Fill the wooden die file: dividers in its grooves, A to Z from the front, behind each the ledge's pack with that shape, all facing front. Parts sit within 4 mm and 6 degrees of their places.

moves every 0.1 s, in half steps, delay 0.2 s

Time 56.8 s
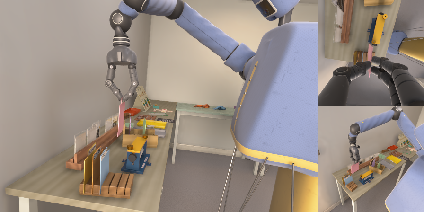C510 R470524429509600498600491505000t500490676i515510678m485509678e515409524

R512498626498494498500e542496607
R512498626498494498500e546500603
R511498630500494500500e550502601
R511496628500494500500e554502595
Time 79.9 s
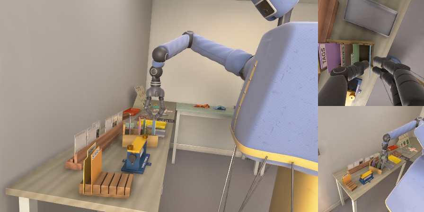C510 R499558519505600505598494518008t500484676i515515678m485515678e550429597

R460496395500506498500e423496426
R456498381500506498500e416502418
R456496375498504500500e418504410
R458496375498504500500e424506409
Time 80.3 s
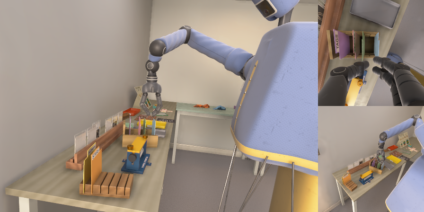C510 R492556502506600505599493515008t500484676i515515678m485515678e534426580

R458498377498506500500e430508407
R456498375498506500500
R455498373498506500500
R453498373498506500500e442516399
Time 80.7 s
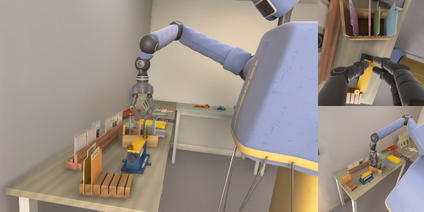C510 R481556472508600504599492511008t500484676i515515678m485515678e518427559

R454498375498506500500e448514397
R456498377498506500500e454518397
R456498375496504500500e458520395
R456498377496504500500
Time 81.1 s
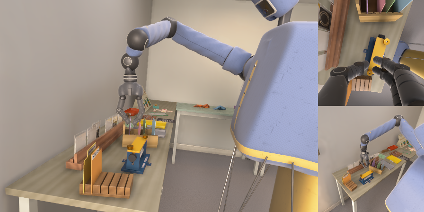C510 R471556445509600503599491506008t500484676i515515678m485515678e506430535

R456498375498506502500
R458498377498506502500
R458498385498504500500
R464504401498504500500e486520400
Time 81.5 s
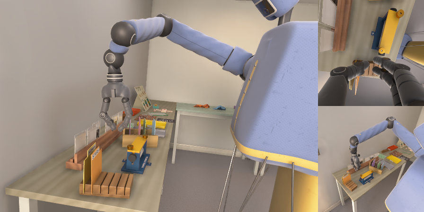C510 R462556422510600501599490503008t500484676i515515678m485515678e499434510

R475518428498504502500
R485530456
R494524482
R498510496
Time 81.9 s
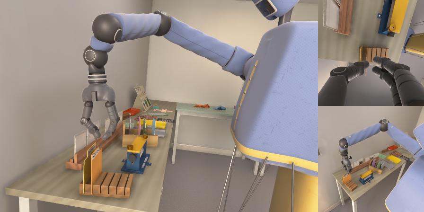C510 R455559403510599501599490500008t500484676i515515678m485515678e497439493

hold
hold
hold
R502498498
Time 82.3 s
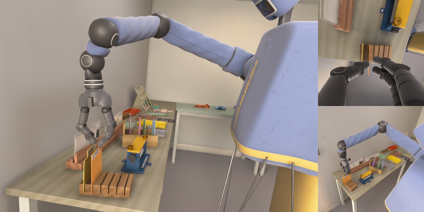C510 R454561401510600500600490501008t500484676i515515678m485515678e497440493

hold
hold
R502498502
hold
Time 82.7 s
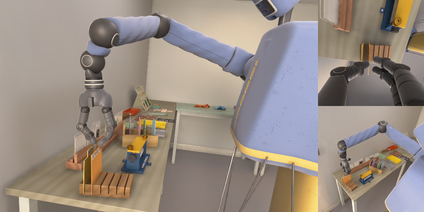C510 R454561401510600500600490501008t500484676i515515678m485515678e497440493

hold
hold
R504512500
R504526500
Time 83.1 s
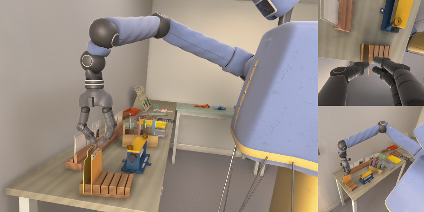C510 R454561402510600500600490501008t500484676i515515678m485515678e496440493

R502532502
R502530502
R502518500
hold
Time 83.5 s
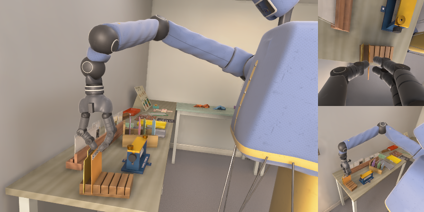C510 R454569402510600500600490501008t500485676i515515678m485515678e495444493

hold
Rt500499501
hold
hold
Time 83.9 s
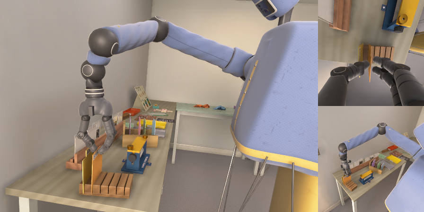C510 R454569402510600500600490501008t500485676i515515678m485515678e495444493

Rt500504500i500496500m500497500
Rt500505500i500495500m500496500
Rt500505500i500495500m500496500
Rt500505500i500495500m500496500
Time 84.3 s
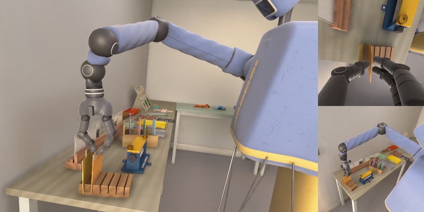C510 R454569402510600500600490501003t500487677i515512678m485513678e495444493

Rt500500499i500499500m500496501
Rt500503498i500497498m500499499
Rt500508496i500494497m500496497
Rt500513495i500491496m500493496
Rt500512495
